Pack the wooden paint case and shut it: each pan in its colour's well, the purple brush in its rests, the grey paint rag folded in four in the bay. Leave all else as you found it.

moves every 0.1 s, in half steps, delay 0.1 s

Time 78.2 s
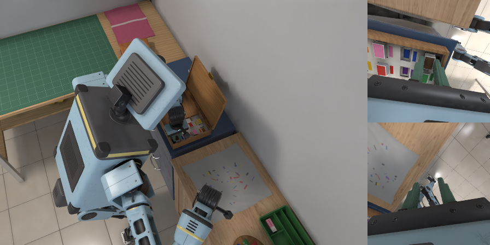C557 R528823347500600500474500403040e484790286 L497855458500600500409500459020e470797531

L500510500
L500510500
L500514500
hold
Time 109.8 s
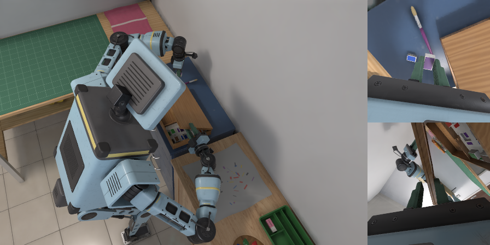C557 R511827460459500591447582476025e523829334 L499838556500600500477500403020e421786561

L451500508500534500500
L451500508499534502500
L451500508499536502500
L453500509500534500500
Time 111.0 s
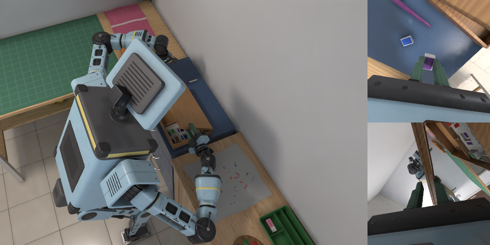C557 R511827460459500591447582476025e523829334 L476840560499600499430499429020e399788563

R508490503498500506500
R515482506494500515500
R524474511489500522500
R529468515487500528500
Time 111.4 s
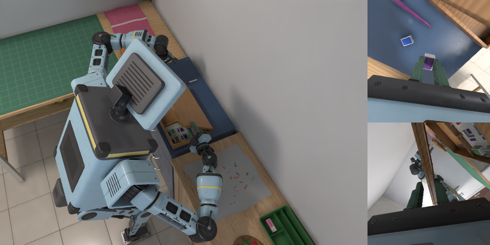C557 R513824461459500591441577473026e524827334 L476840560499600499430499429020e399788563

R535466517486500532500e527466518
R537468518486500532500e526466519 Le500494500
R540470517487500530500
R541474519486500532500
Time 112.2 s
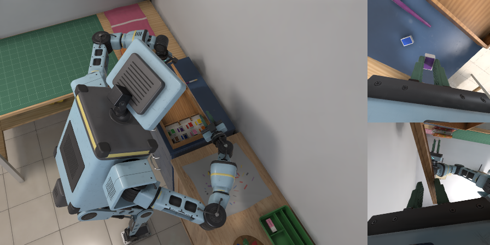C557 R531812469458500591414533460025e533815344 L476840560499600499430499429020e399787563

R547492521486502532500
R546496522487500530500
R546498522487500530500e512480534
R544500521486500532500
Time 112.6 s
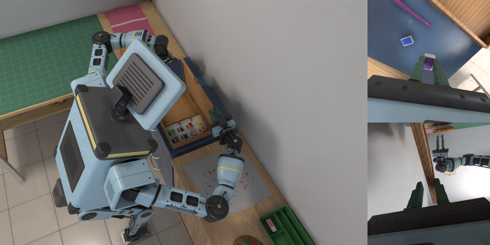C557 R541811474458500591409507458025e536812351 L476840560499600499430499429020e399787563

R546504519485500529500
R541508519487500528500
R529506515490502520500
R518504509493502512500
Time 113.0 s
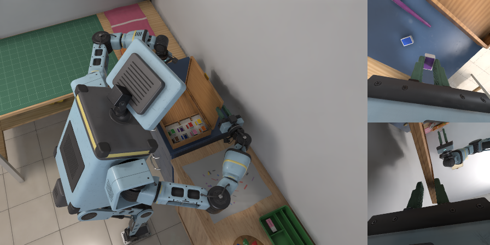C557 R550812478458500591411483459025e538809359 L476840560499600499430499429020e399787563

R509502504497500508500
hold
hold
hold
R501500498500500500517 L506502479500504500500
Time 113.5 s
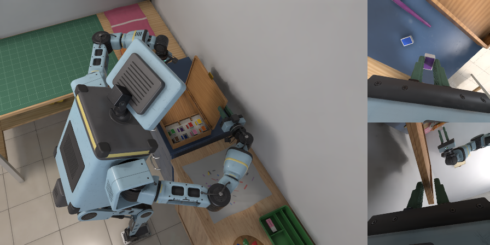C557 R552812479458500591411478459025e538808361 L476840560499600499430499429020e399787563

R504500495 L514504455501506498500
R512500477 L523504432501508498500
R518502453500500497500 L528504416500510500500
R513504427494500488500 L531506406499512502500
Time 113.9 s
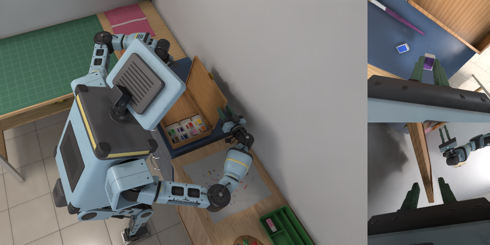C557 R553812477458500591411478459042e538808360 L479841551500600500427500432020e402787563

R503508410488498479500 L532508404499512502500
R493508410483498472500 L532508404500510500500e565496494
R484510418481496468500 L531506406498510499500e564494491
R480510420480494467500 L531506406498512499500e570498487
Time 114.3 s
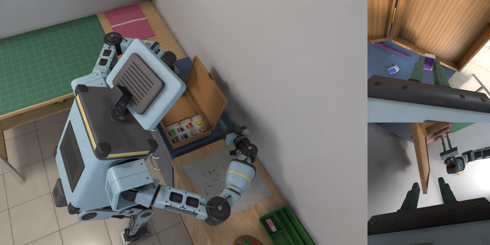C557 R554814459459513590409488460042e537803344 L486842530499600500421500438020e416788562

R480512420479494469500e479454432 L531508403500512500500e579502482
R480510420480494470500e475456436 L532506404500512500500e581502476
R480510420481492468500 L531506406498512499500e581502469
R480512420479490469500 L531508406498512499500e583504463
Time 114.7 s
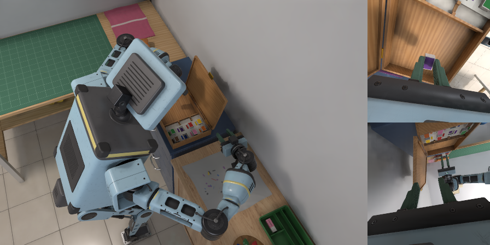C557 R550816441461536585410504457042e532793328 L493844509500600500416500446020e433787558

R482510418479488472500 L531508406500510500500e581504459
R482510418479488472500 L531508406500510500500e583504450
R482508418479486472500 L532510409498512499500e575506447
R482510418479486472500 L525518424500510500500e561512453
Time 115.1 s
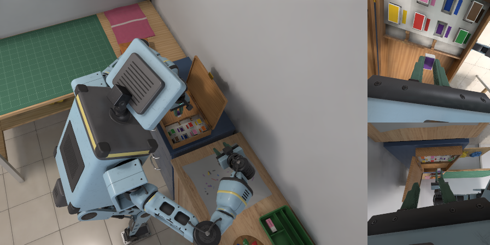C557 R546818423466557575416517449042e524788316 L499846488500600500412500453020e451788549

R482508418479486472500 L521524443498506499500e545514461
R482510418476484475500 L510534467498504499500
R482506418476482475500 L504532488500502500500
R482506418476482475500 L501522496
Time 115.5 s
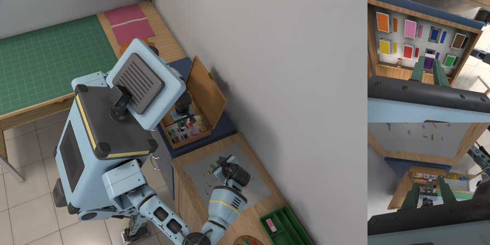C557 R541820404472575560427524436042e516785306 L504851475500600500409500458020e462791540

R483508417475482476500
R483506417477482478500
R483506417476480479500
R483506417474480481500
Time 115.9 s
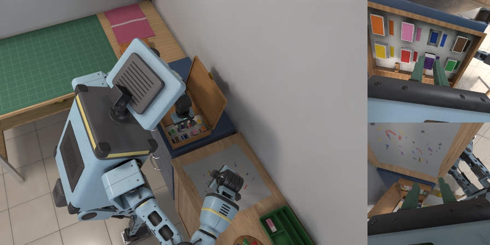C557 R537822386481588543441524423042e507785298 L504854474499600500409499458020e462793539

R483506417474480481500
R481506416473478482500
R483504417472478484500
R484504418474480485500
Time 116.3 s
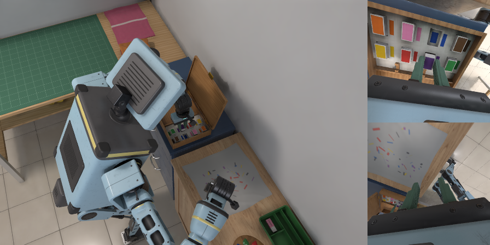C557 R533823367490597522457516411042e497787292 L504854474499600500409499458020e462793539

R483504422475480486500e458514479
R487502438480484490500e468514483
R493502457486490492500e478508489
R496500479491494496500e489502494
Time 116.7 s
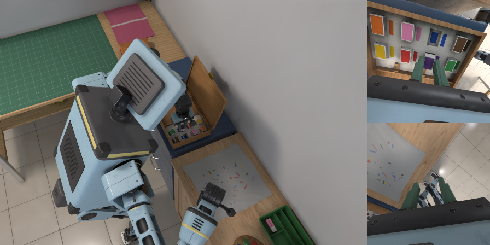C557 R530824350498600504472503404042e488789288 L504854474499600500409499458020e462793540

R498500493
hold
hold
hold
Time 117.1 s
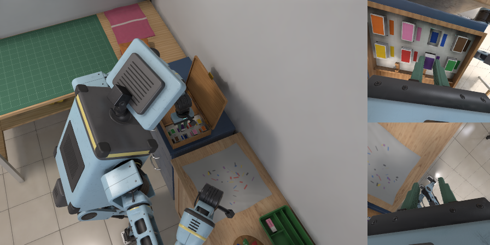C557 R529824348500600500474500403042e486790287 L504854474499600500409499458020e462793539

L497504500
L496508502
L499508502
L500504500
L500506500
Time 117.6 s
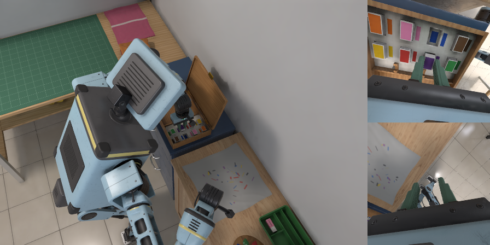C557 R529824348500600500474500403042e486790287 L503855474499600500409499458020e462794540

L500510500
L500512500
L500510500
hold
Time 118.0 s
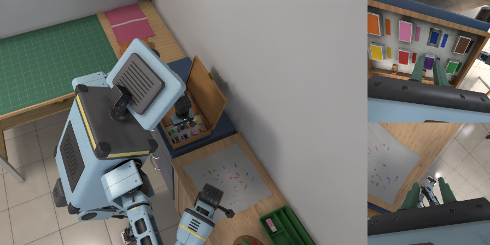C557 R529824348500600500474500403042e486790287 L503857474499600500409499458020e462795540

hold
L500500500
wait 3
L500500500500500500510
L500500500500500500508
hold
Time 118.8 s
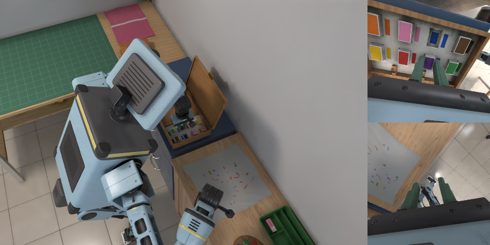C557 R529824348500600500474500403042e486790287 L503857474499600500409499458026e462795540

hold
L500496500
L500478500
L500456500
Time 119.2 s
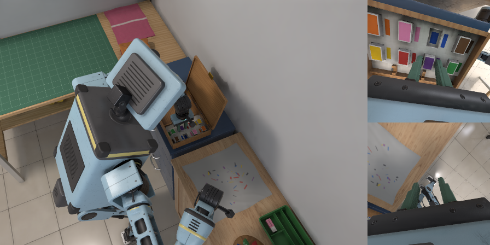C557 R529824348500600500474500403042e486790287 L503857474499600500409499458028e462795540

L499436502
L499428512500502500500
L494442538500508500500
L489462567500512500500
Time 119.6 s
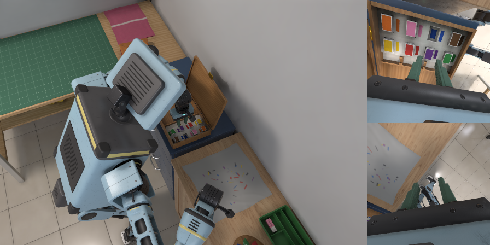C557 R529824348500600500474500403042e486790287 L503844475500600500409500459028e461789541

L487480590500516500500e434484551
L486494602500520500500
L486500605502522501500
L485500606502522501500
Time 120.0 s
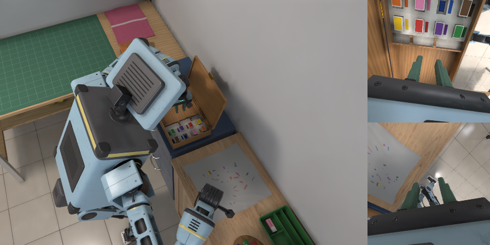C557 R529824348500600500474500403042e486789287 L501839494500600500405500470028e448786551

L485500606500522500500
L485502606500522500500
L485502606502522501500e439498521
L485500606502520501500e445494516
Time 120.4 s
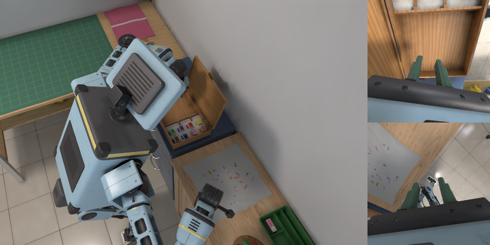C557 R529824348500600500474500403042e486789287 L498839517500600499401500487028e432787559

L485498606502520501500e450498513
L485498606500522500500e452502511
L485500606500522500500e460502507
L485502606503522500500e466500505
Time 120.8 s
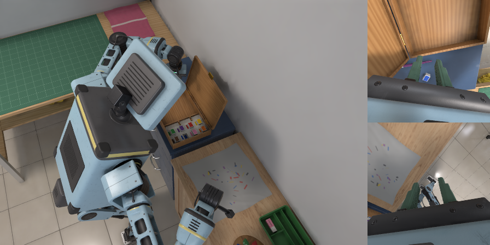C557 R529824348500600500474500403042e486790287 L495839541499600499400499503028e420787562

L486504602503520500500
R500502500 L486512595500518500500
L489522574500516500500
L493538550502512501500
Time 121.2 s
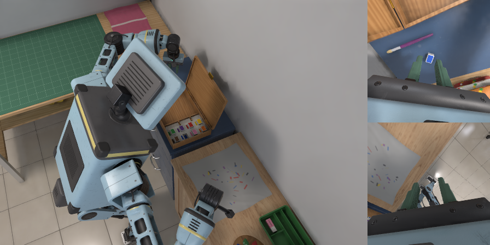C557 R529824348500600500474500403042e486789287 L492840564500600500402500518028e414787563

L499550524
L500556507
L500556500
L500546500
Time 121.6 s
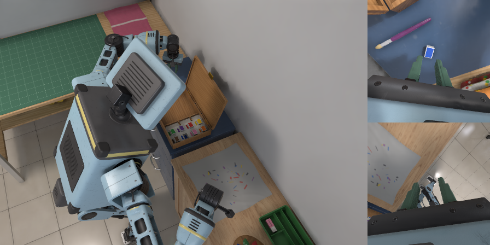C557 R530824348500600500474500403042e486789287 L491850571499600500403499523028e414791562

L501526498
hold
hold
L500500500
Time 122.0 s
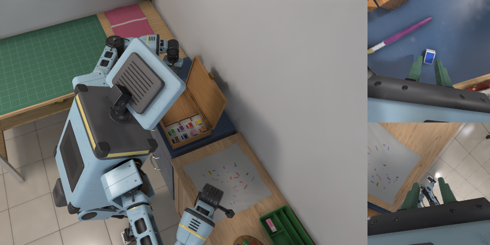C557 R530824348500600500474500403042e486789287 L491856571499600500403499523028e414793562

L500502500500500500509
L498512499
L498524499
L498526499e497502500
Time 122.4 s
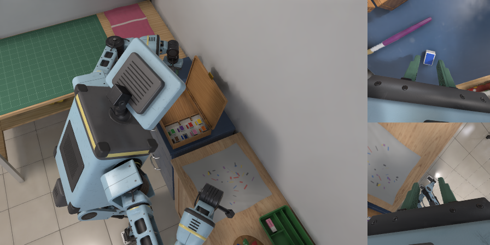C557 R530824348500600500474500403042e486789287 L491858570499600500403499523037e414794562

L498522499e497502500
Le497498500
L500504500500502500500
hold
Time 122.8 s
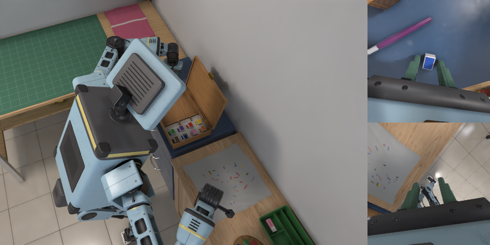C557 R530824348500600500474500403042e486790287 L490862570499600500403499523037e414794562

L500500500
L500500500500500500462
hold
hold
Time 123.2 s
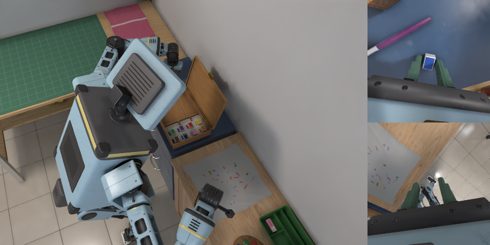C557 R530824348500600500474500403042e486790287 L490862570499600500403499524025e414794562

hold
L500496500
L500476500
L500452500
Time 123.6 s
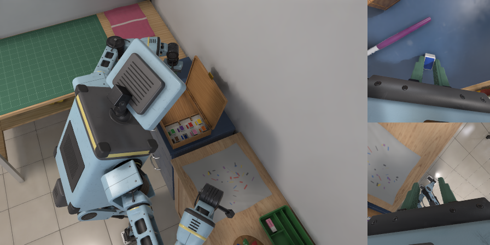C557 R530824348500600500474500403042e486790287 L490861570499600500403499524020e414794562

L500428500
L500412497500498500500
L501420488
L504440475500496500500
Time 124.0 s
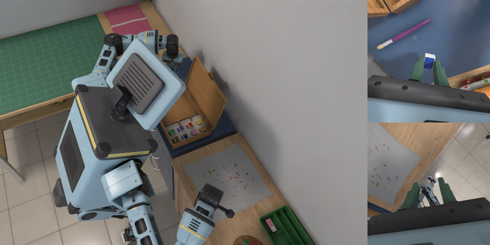C557 R530824348500600500474500403042e486790287 L490845570500600501403500523020e413790563

L510460447500490500500
L516476419500484500500e517488498
L520490404500482500500e525490496
L519498399497482500500e528496496
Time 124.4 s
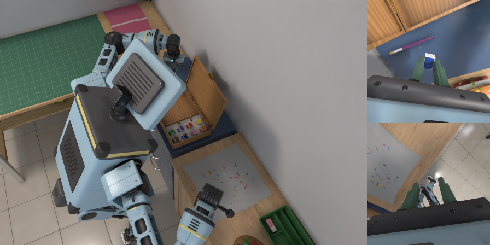C557 R530824348500600500474500403042e486789287 L493837556500600501401500515020e415787562

L519500399497482500500e538498493
L520498400500482500500e544498491
L520500397500482500500e548500489
L518502396498482499500e551498486
